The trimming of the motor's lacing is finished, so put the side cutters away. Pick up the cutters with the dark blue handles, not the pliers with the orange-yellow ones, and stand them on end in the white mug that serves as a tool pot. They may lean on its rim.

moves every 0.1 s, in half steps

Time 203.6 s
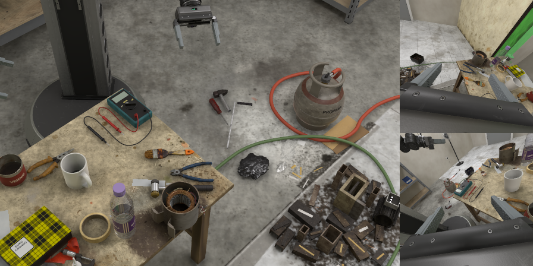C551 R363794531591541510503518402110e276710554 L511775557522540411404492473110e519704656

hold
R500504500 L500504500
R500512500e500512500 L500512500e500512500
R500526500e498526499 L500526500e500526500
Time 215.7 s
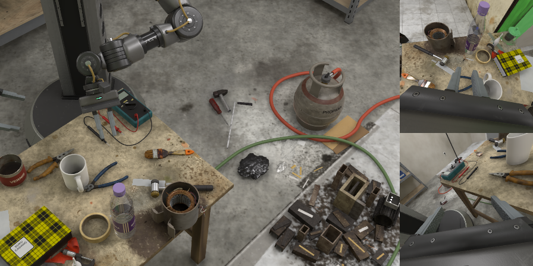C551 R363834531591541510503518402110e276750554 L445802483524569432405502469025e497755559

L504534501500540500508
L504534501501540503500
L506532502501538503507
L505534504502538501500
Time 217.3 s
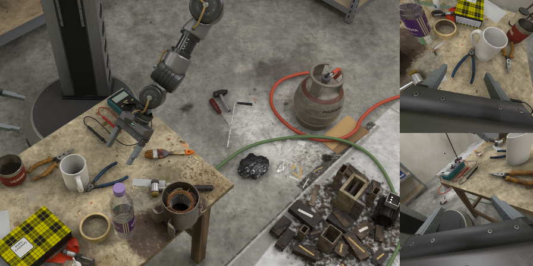C551 R363834531591541510503518402110e276750554 L449830487450571450430500571086e514738558

L506526506500530500500
L505518504500522500500
L503510503500512500500
hold
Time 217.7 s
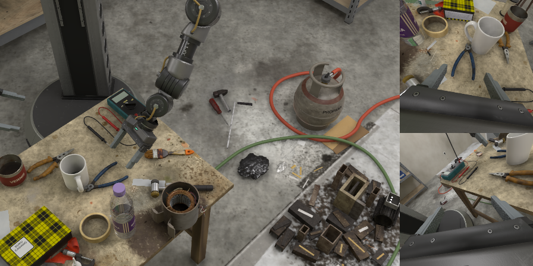C551 R363834531591541510503518402110e276750554 L450833488444571458440500580086e512739556

L501500503500500500503
L499500502
hold
hold
hold
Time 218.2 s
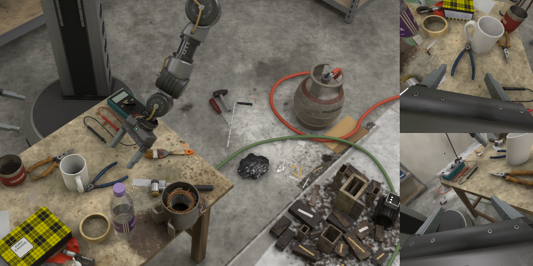C551 R363834531591541510503518402110e276750554 L450833488444571457440500580089e512739556

L494512494
L487528489
L478544484
L473554480500498500500
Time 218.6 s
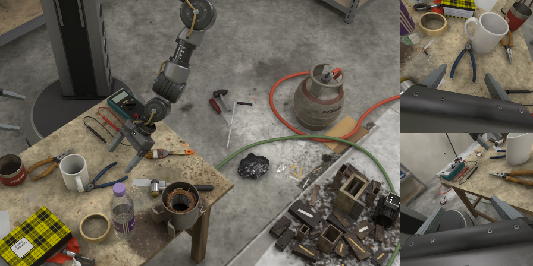C551 R363834531591541510503518402110e276750554 L448838486443571458440500580089e507743554

L473554480
L480548484500498500500
L488536492
L493524495
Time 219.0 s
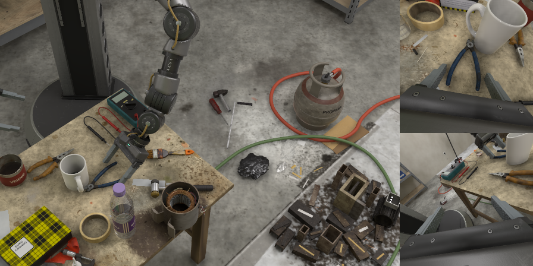C551 R363834531591541510503518402110e276750554 L443848483444571457439500580089e495750552

L497512497
hold
hold
L500502500500500500460
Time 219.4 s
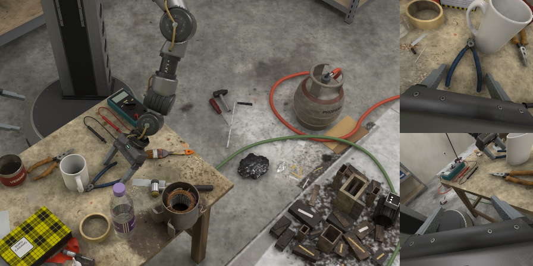C551 R363834531591541510503518402110e276750554 L443850482444571457439500579089e494752552

L500502500500500500460
L500502500500500500460
L500502500502500501490
L501502498500500500490
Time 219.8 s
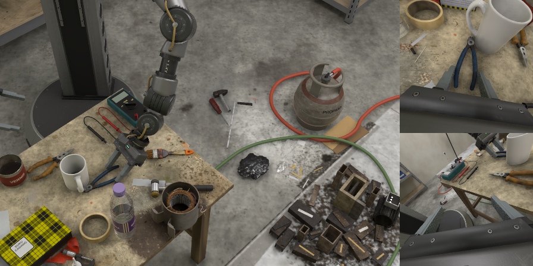C551 R363834531591541510503518402110e276750554 L443850482444570457439500579052e494752552

L500502500500500500490
L500502500500500500490
L500502500500500500490
L500502500500500500490
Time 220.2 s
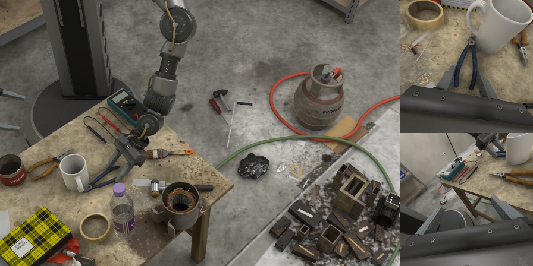C551 R363834531591541510503518402110e276750554 L443850482444570457439500579048e494752552

L499502502500500500490
L500502500500500500490
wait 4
L507500505
L516496510
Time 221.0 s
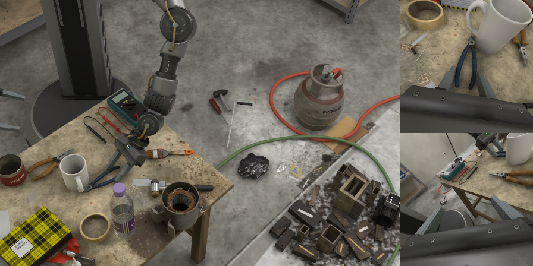C551 R363834531591541510503518402110e276750554 L443850482444570457439500579047e494752552

L528490516
L535480521500500500500
L533458520
L526440517502500501500
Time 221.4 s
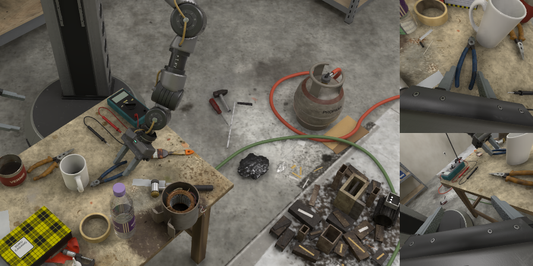C551 R364834531591541510503518402110e276750554 L450846486444571457439500579047e503747555

L517428512505496504500
L511426506508490507500
L503432503516482510500
L499444502521478512500
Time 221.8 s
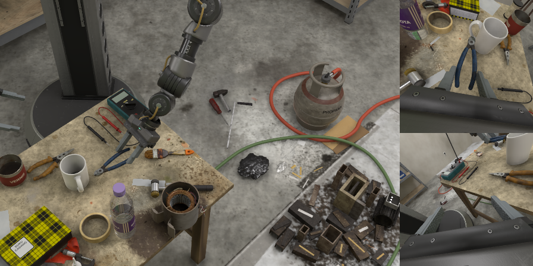C551 R363834531591541510503518402110e276750554 L452832488445572457433493574047e514738557

L496450499523474514500
L496454499524474515500
L494456498525474513500
L492458497523474512500
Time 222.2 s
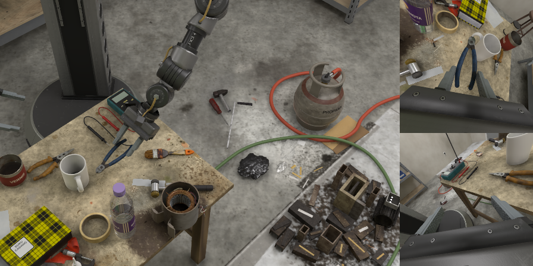C551 R363834531591541510503518402110e276750554 L452822488446574460422475558047e518732558

L490462499523472512500
L489462496523472514500
L489464496523474514500e502480488
L487466495525474513500e500482487
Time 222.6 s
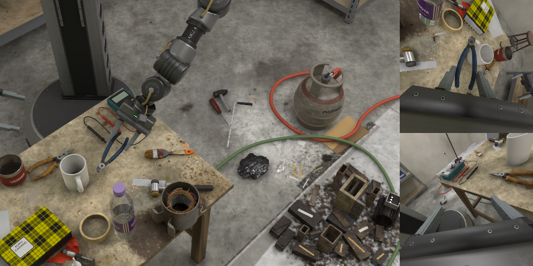C551 R363834531591541510503518402110e276750554 L450814487447575462416459536047e519729557

L484470497525474513500e498488489
L480472495525472513500
L481472493523472512500
L481472493523474512500
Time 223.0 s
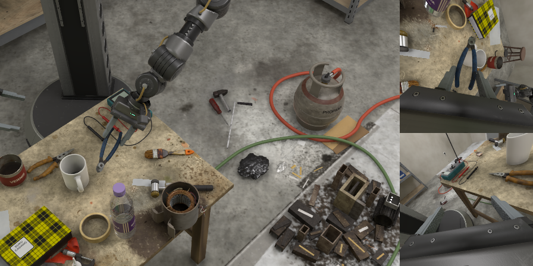C551 R363834531591541510503518402110e275750554 L446809486447577465416447511047e518727554

L479476495523474514500
L477478494524474515500
L477480494524472515500
L477480492523472512500
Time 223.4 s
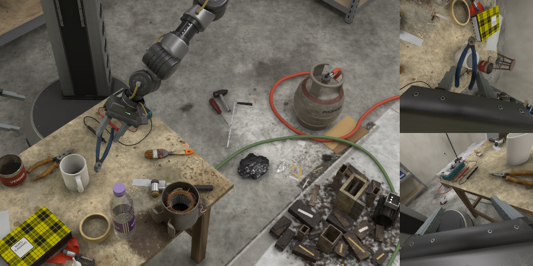C551 R363834531591541510503518402110e275750554 L442805485446578468421440488047e516727552

L475482493523474512500
L473482493523474512500
L474484491523474512500
L475486491523474512500
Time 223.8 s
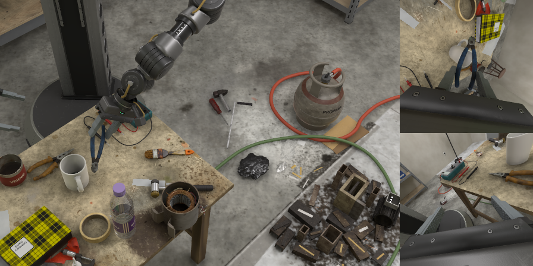C551 R363834531591541510503518402110e275750554 L437801483445578471431438463047e513727549

L474486491524472515500
L474488491524472515500
L473488493523472512500
L473490493523474512500
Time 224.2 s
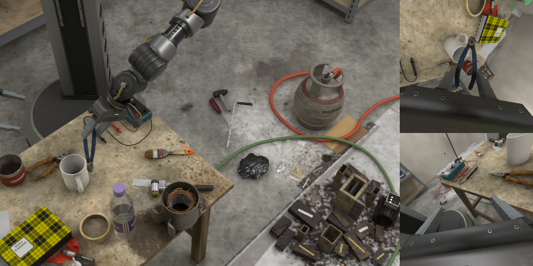C551 R363834531591541510503518402110e275750554 L431799481443578474449441437047e509729546

L474492491523474512500
L473494493525474513500
L475492491523472512500
L475492493523472512500
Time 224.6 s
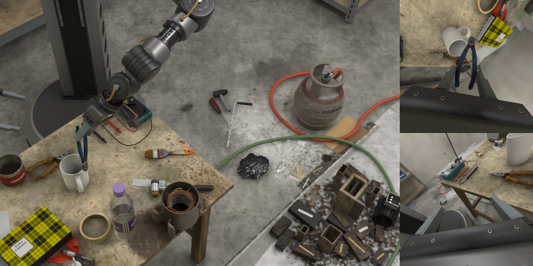C551 R363834531591541510503518402110e275750554 L426797480441577476466449421047e504730544

L477494494523474512500
L477496492523474514500
L479496493523472514500
L481496493525472513500
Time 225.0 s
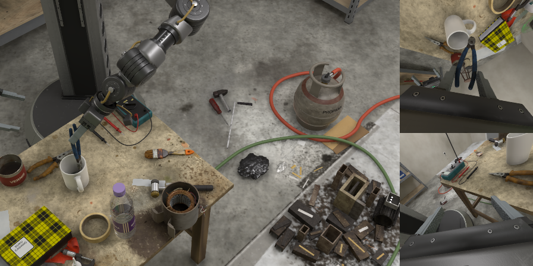C551 R363834531591541510503518402110e275750554 L421796478438575477489463408047e501733542

L483496494525472513500
L485496495523474512500
L486496497523474512500
L488496498525472513500
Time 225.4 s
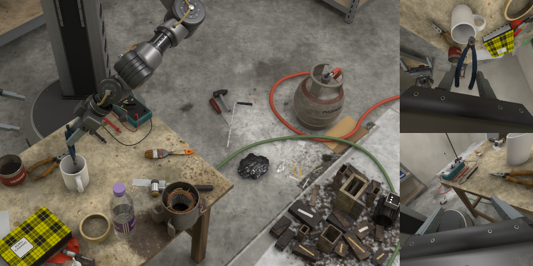C551 R363834531591541510503518402110e275750554 L417796477436573478511480403047e498735542

L491498497523472512500
L494498498523474512500
L496498499518480510500
L498498499512486508500
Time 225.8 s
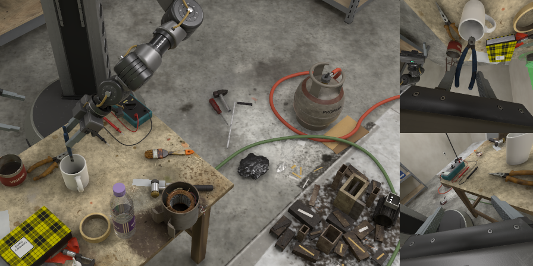C551 R363834531591541510503518402110e275750554 L416796476434571478529497404047e496738543

hold
hold
L499498502500500500500
hold
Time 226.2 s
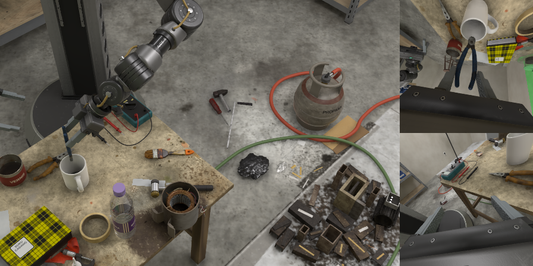C551 R363834531591541510503518402110e275750554 L416796476433571477532500405047e496738543

hold
L498516499
L498536499
L497558501
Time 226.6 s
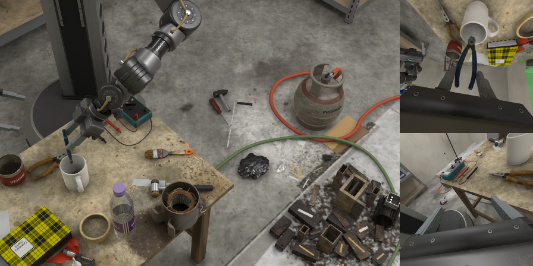C551 R363834531591541510503518402110e275750554 L415801476433571478532500405047e495740543

L501570498
L500580500
L500578500
L501564503
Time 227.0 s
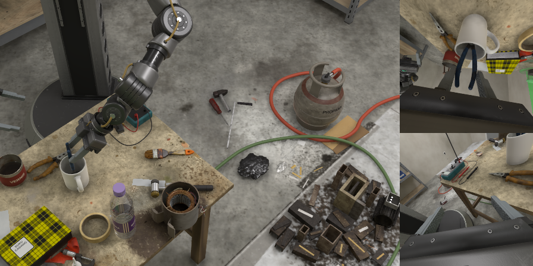C551 R363834531591541510503518402110e275750554 L415815476433571478532500405047e489746544

L502548501
L500530500
L499520502
L500510500
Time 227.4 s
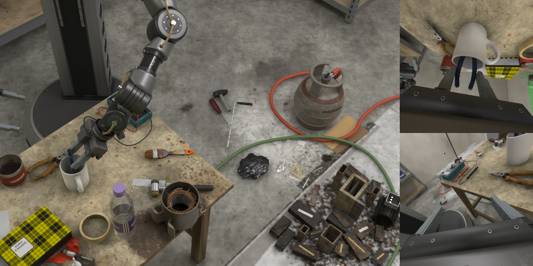C551 R363834531591541510503518402110e275750554 L415823476433571477532500405047e485748544

hold
hold
L500504500501500498540
L502504501500500500540
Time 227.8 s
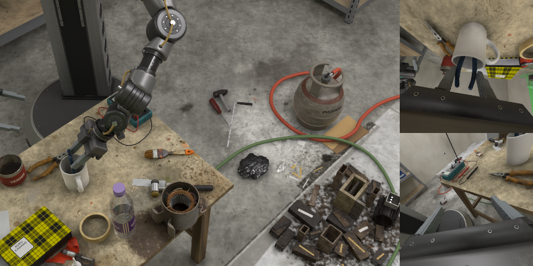C551 R363834531591541510503518402110e275750554 L415823476433571478532500405047e485748544

L502504501500500500540
L500502500500500500540
L498498499500500500531
hold
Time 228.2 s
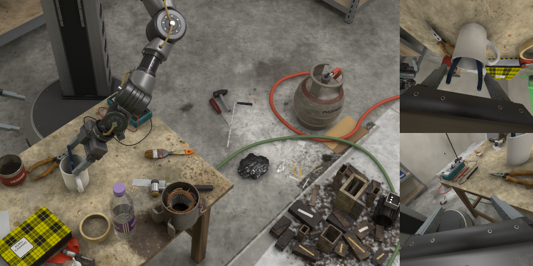C551 R363834531591541510503518402110e275750554 L415823476433570478532500405087e485748544

hold
hold
hold
hold
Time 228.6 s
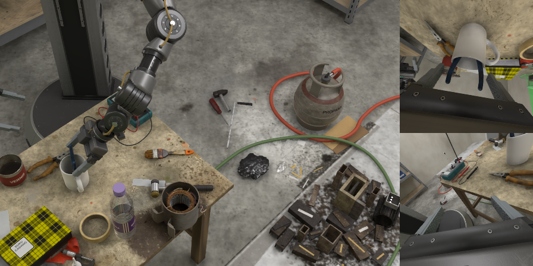C551 R363834531591541510503518402110e275750554 L415823476433570478532500405099e485748544

L501498503
L505490504
L511480504e523488502
L521466507
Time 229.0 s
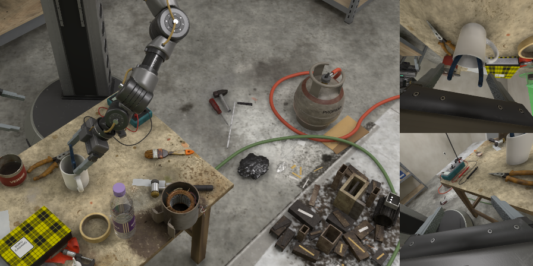C551 R363834531591541510503518402110e275750554 L417820477433571477532500405099e487747544

L528452510
L536438513
L540428512500500500500
L546422514
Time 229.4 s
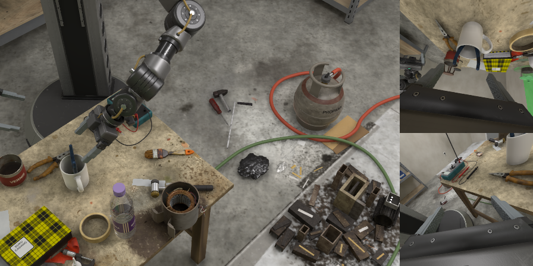C551 R363834531591541510503518402110e276750554 L425807479433571477532500405099e498743547

L543422515
L536436513
L525458509
L513478505
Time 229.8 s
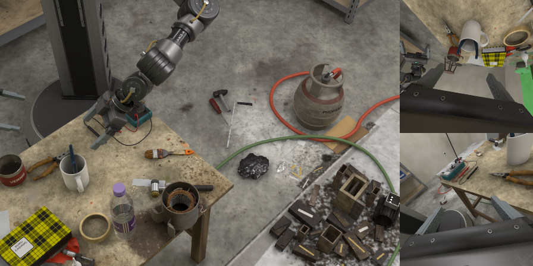C551 R363834531591541510503518402110e276750554 L431796481433571477532500405099e508737550

L504492501
hold
hold
hold
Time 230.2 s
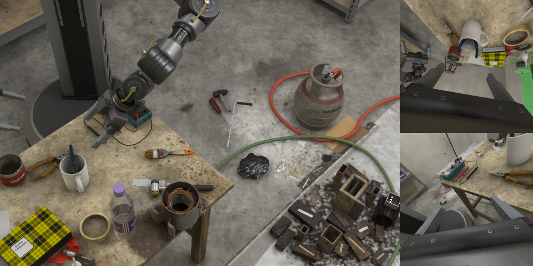C551 R363834531591541510503518402110e276750554 L432795482433571477532500405099e508736550

hold
hold
hold
hold
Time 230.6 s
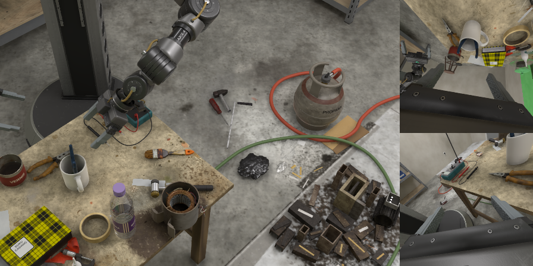C551 R363834531591541510503518402110e276750554 L432795482433571477532500405099e508736550

hold
hold
hold
hold
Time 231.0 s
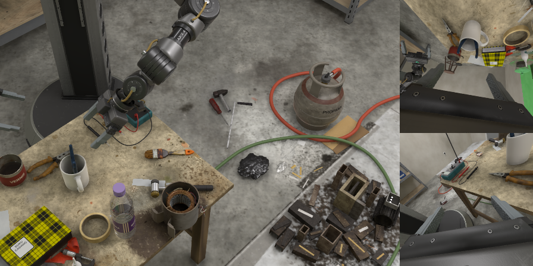C551 R363834531591541510503518402110e276750554 L432795482433571477532500405099e508736550

done
